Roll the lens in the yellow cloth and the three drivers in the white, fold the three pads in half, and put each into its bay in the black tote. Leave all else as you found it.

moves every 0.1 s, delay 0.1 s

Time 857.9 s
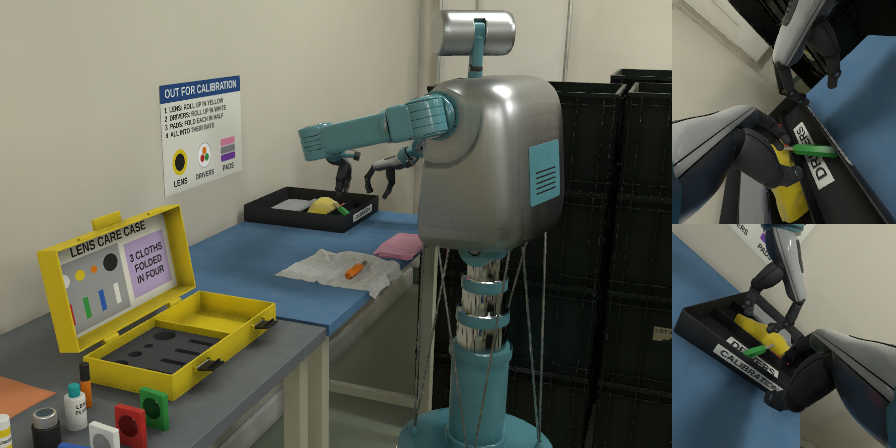C515 R534635857479597512415476546040t515519625i521574626m504574626e627632833 L506633849493600506468504405037t515479624i521427625m504427625e490579752

L503505508501517502500
L503506507501516502500
L503507507501516502500
L502506507502516502500
L502506507502515501500
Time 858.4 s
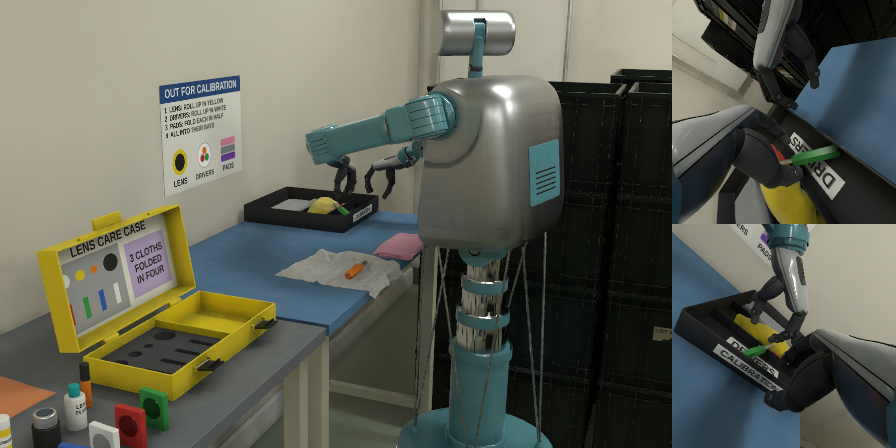C515 R534635857479597512415476546040t515519625i521574626m504574626e627632833 L507636853492599511441504420037t515479624i521427625m504427625e495582759

L502507506501514501500
L502506506501513501500
L502505506502512501500
L501505505502510501500
L501505503501508501500
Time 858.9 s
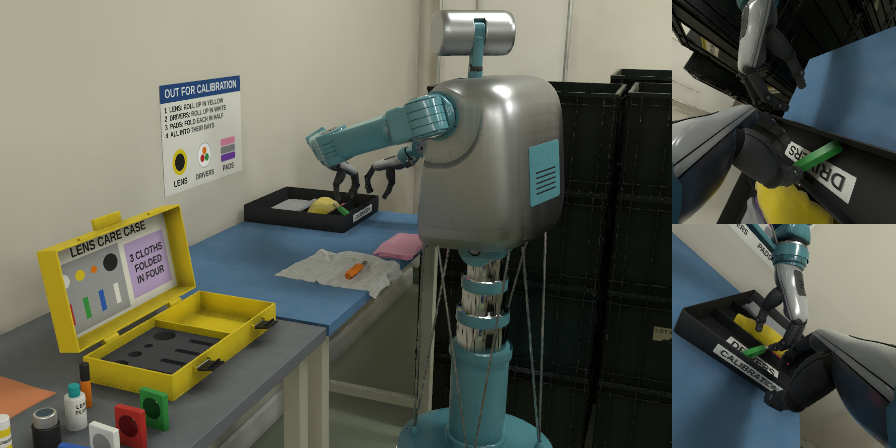C515 R534635857479597512415476546040t515519625i521574626m504574626e627632833 L508639857494599516423505437037t515479624i521427625m504427625e502584766

L501504503500507501500e508494510
L501503502500505501500
hold
L500500500500501500500
hold
